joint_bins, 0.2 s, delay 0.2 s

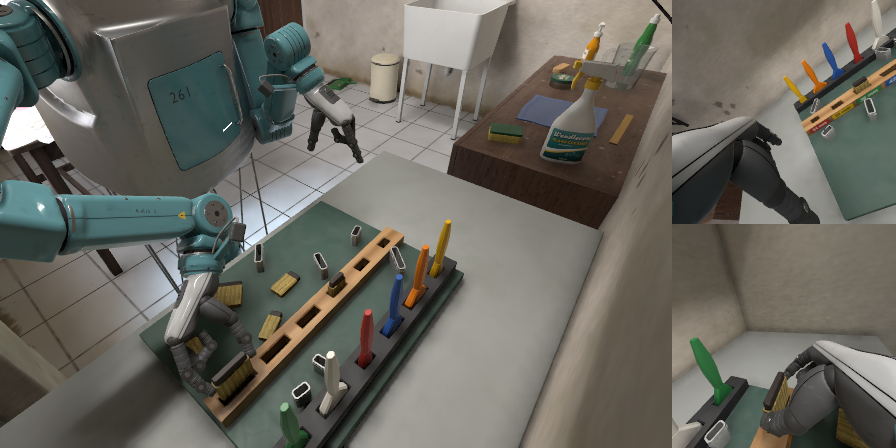R joints 87 49 -124 117 26 -103 -155, 465 -370 90, 72 -16 -68, -23 -97 -1, 35, tips 14 12 124, 15 79 125, 6 45 63. L joints 20 -7 -30 134 -19 -115 18, 400 88 172, 0 0 -100, -100 0 0, 72, tips 15 12 123, 16 -106 124, 6 -44 74. Torso joints 326. Base. Camera 714 -502 562, -35 66 -67, 89 45 -3

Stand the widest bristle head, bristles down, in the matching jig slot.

123 125 127 123 126 131 131 53 128 128 128 128 128 128 128 128 128 128 128 128 128 128 128 128 191 128 128 128 128 128 128 128 128 128 128 128 128 128
